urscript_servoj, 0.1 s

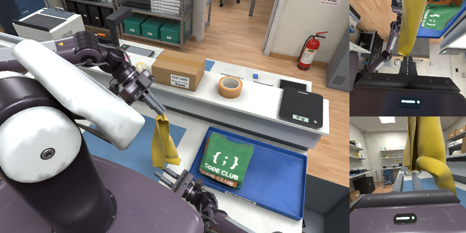R joints 32 23 -92 65 27 54 51, 413 102 172, 12 96 26, 99 -13 0, 23. L joints 127 62 -122 113 -37 46 -111, 454 104 462, -6 -77 -64, 100 -7 0, 2. Torso joints 941. Base. Camera -11 -156 975, 64 29 -72, 41 -91 -1
servoj([0.5532, 0.3969, -1.6002, 1.1401, 0.4704, 0.9423, 0.8881]) # right
rq_move(202) # right
servoj([2.2113, 1.0887, -2.1294, 1.9759, -0.6434, 0.7958, -1.9394]) # left
rq_move(251) # left
set_torso([0.941])
set_base([0.000, 0.000, 0.0000])

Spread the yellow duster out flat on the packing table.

servoj([0.5606, 0.3996, -1.6030, 1.1562, 0.4661, 0.9271, 0.8856]) # right
rq_move(245) # left
set_base([0.000, 0.000, 0.0001])
